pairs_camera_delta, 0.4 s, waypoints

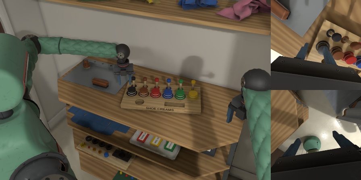R 390 141 922, 5 79 61, 54 49 -68, 110. L -62 -44 1513, 5 79 61, 100 -4 -3, 50. Camera 1773, -5 -79 -61

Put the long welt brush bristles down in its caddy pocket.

R: position x=+1 y=+0 z=+1 rotation rx=+0.0 ry=+0.0 rz=+0.0 | L: position x=-62 y=-19 z=+31 rotation rx=-1.7 ry=-22.6 rz=-17.4
